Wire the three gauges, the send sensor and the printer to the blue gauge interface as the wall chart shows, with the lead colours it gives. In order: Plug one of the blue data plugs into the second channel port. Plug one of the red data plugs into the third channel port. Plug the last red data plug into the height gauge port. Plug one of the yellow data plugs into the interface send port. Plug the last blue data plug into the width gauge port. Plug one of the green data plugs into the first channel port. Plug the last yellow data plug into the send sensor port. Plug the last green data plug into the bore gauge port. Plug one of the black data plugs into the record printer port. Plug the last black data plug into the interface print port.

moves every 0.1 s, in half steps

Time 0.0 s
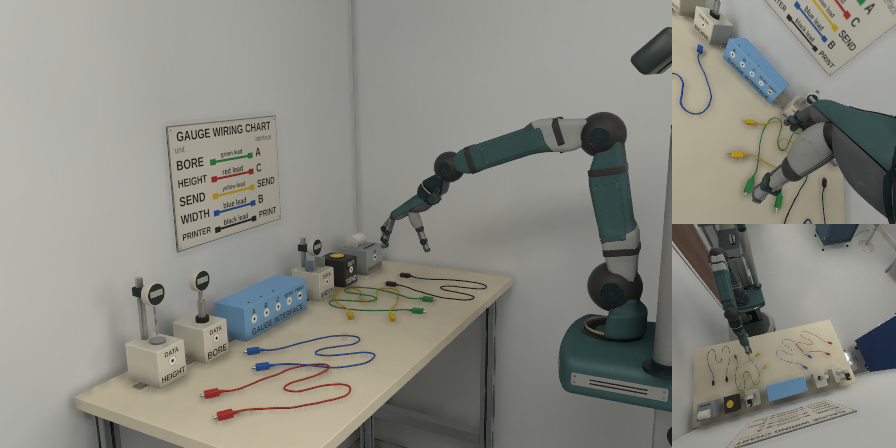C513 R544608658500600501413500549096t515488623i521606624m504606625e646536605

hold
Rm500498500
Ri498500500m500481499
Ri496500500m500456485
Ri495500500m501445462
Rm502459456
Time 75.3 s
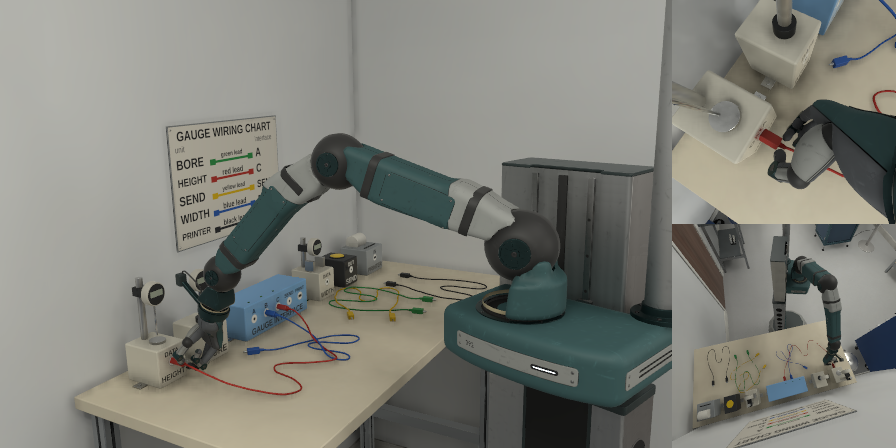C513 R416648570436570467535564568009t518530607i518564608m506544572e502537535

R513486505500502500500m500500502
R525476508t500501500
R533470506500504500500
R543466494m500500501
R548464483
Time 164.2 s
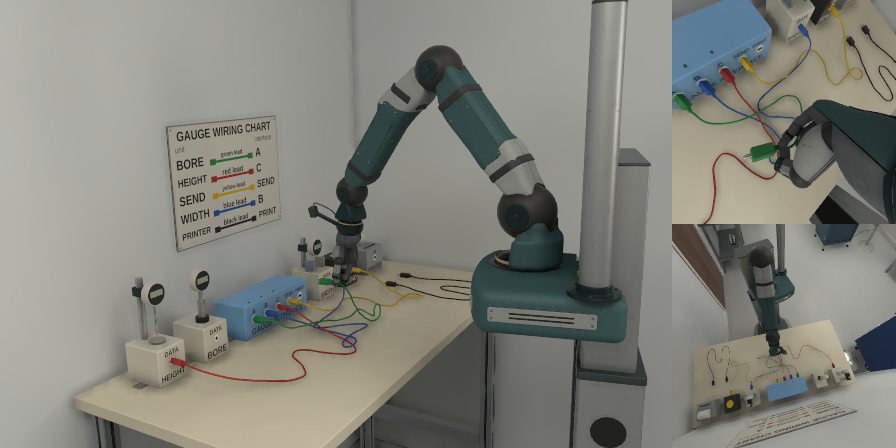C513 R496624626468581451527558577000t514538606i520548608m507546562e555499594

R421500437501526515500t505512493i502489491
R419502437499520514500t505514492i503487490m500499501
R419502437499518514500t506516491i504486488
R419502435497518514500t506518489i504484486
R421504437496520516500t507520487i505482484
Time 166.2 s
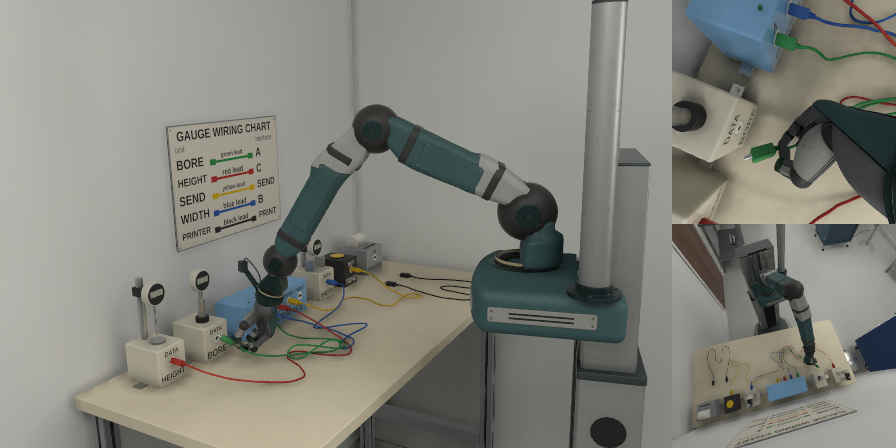C513 R441650595429563468539573556000t514538606i520548608m507546562e522527581

Rm500500501
hold
hold
R502498500503494503500
R504494499505488503500m500499500
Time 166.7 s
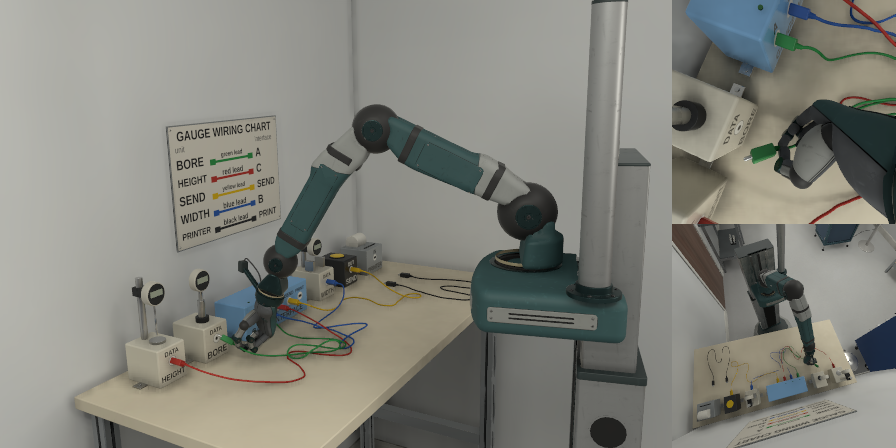C513 R441650595429562467538573557000t514537606i520548607m507546562e522527581

R504490499509480504500
R504486499513474507500
R509482498517466508500
R511480497520462509500
R511478497524458510500
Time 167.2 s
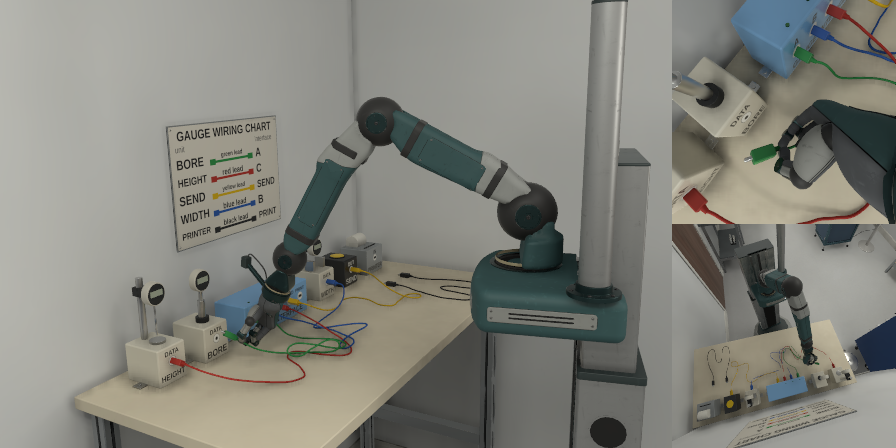C513 R443646594435563458517566573000t514537606i520548607m507545562e524523581

R512480495526456511500t506514493i503488491
R510482494529456509500t505513494i502489492
R510488494529458509500
R510498494529460509500
R510506494531460508500t505512494i502490492
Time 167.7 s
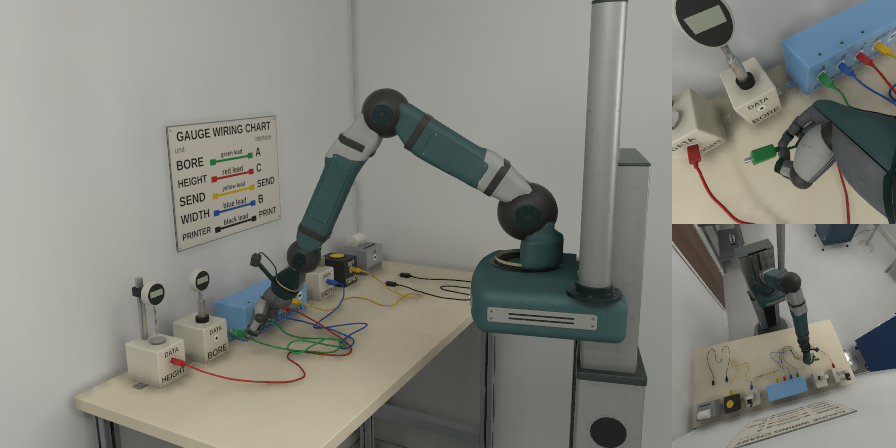C513 R447643593447570452480545587000t513537606i520548608m507545562e527519582

R510514492531460508500
R510520492533460508500
R512524493535460509500t506513493i503489491
R512526493535462507500
R511526490532466506500t506515492i503487490
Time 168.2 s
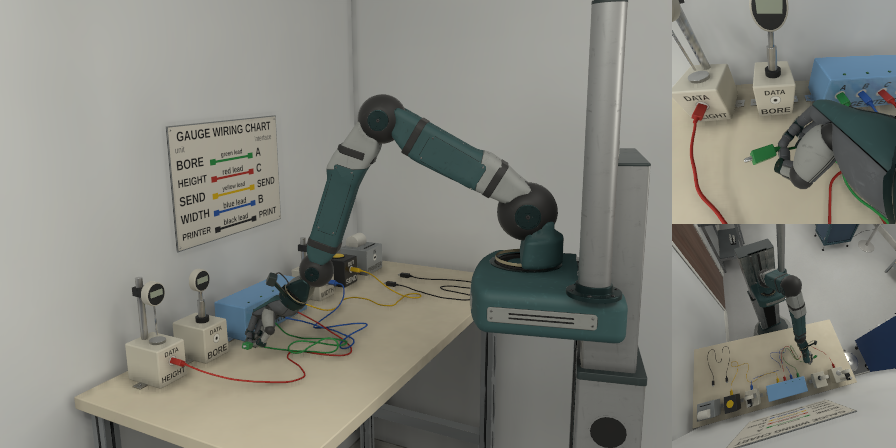C513 R450648592459581458447516583000t513537606i520548608m507545562e525523582

R509530490530470505500i503488490
R506536493523478506500t505512494i502490492
R503540497516486504500
R500536498
R500526498502498500500t505513493i502489491
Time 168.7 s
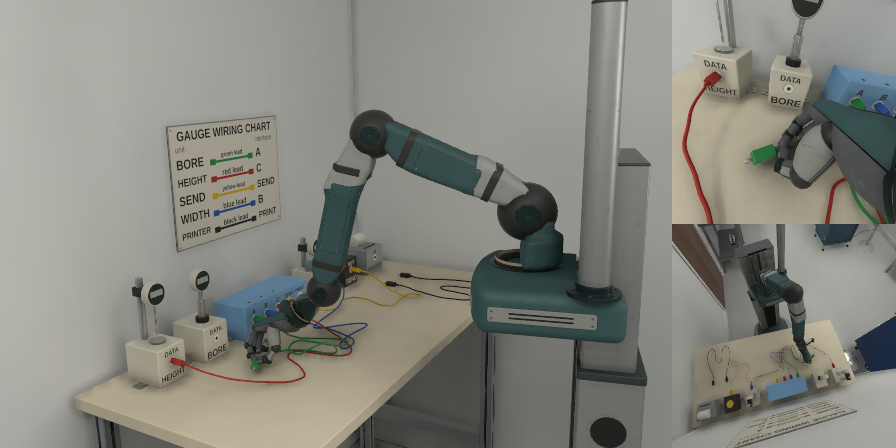C513 R451657591463586466432500574000t514537606i520548608m507545562e520530583

R502514499t505507496i501496495m500500503
Rt504497500i499510499m499499506
Rt503492499i497519500m499499510
Rt503490500i497520501
Rt501490502i498513501m500500505
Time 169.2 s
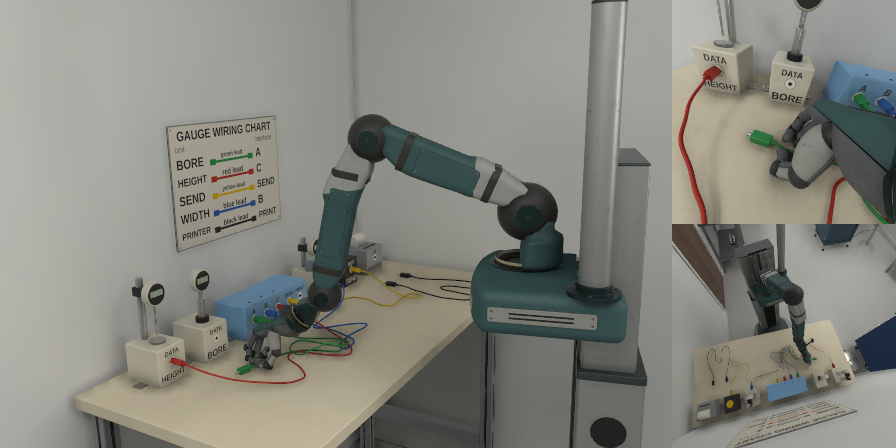C513 R452659590463586466432500574008t516531605i518565608m506543572e520532583

Rt501494501i500504500
Rm500500502
R500498500t500499500i500499500m500500501
R500488500
R500476500
